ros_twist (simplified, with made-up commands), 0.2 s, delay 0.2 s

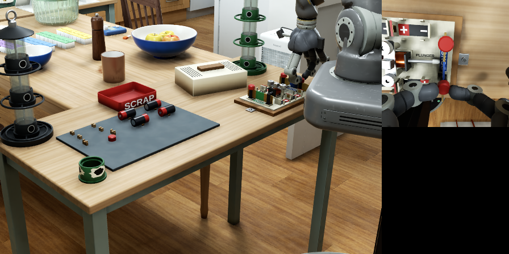R 260 -372 815, -1 -5 -100, -40 -92 5, 14, tips 0 -22 156, 30 105 171, 0 15 156, -30 105 171. Base. Camera -20 1280 1403, 34 -84 -42, -93 -37 1

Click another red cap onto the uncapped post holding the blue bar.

twist: {linear: {x: 0.000, y: 0.000, z: 0.016}, angular: {x: 0.00, y: 0.00, z: 0.00}}
gripper: {position: 0.000}
thumb: {thumb_x: 0.000, thumb_y: 0.007, thumb_z: -0.003}
index: {index_x: 0.000, index_y: -0.006, index_z: 0.003}
middle: {middle_x: 0.000, middle_y: -0.009, middle_z: -0.005}
ring: {ring_x: 0.000, ring_y: -0.009, ring_z: 0.006}
cmd_vel: {linear: {x: 0.000, y: 0.000}, angular: {z: 0.00}}
